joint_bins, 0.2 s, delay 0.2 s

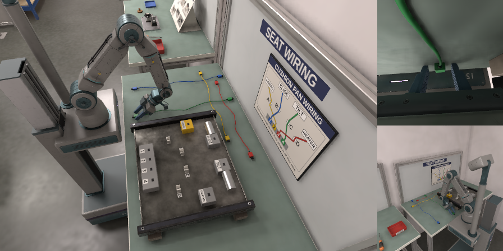R joints -1 39 0 128 1 63 0, 270 5 16, -77 1 -64, -1 -100 0, 42. Torso joints 522. Base. Camera 324 -874 918, 17 62 -77, 96 -27 0

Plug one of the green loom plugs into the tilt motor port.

128 128 128 128 128 127 128 4 128 128 128 128
